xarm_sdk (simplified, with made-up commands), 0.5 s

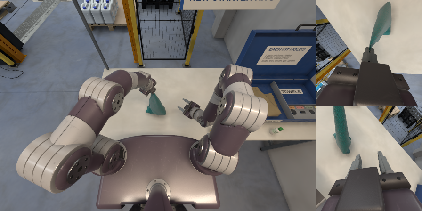R 409 -162 1012, 73 41 -55, 68 -53 50, 50. L 462 47 1095, 36 -10 -93, -72 60 -35, 3. Base. Head 0 62. Camera 6 -1 1755, 47 0 -88, 0 -100 0
right.set_servo_cartesian([409.3, -162.4, 1011.8, 137.3, -42.0, 83.6])
right.set_gripper_position(450)
left.set_servo_cartesian([461.8, 46.9, 1094.6, -159.5, 8.3, -126.3])
left.set_gripper_position(23)
base.move(0.0, 0.0, 0.0)
head.move(-0.1, 62.1)

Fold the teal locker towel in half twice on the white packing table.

right.set_servo_cartesian([408.6, -151.9, 1019.6, 141.3, -52.2, 80.9])
left.set_servo_cartesian([465.6, 46.3, 1145.9, -151.6, 5.7, -115.4])
left.set_gripper_position(0)
base.move(-0.1, 0.1, 0.0)
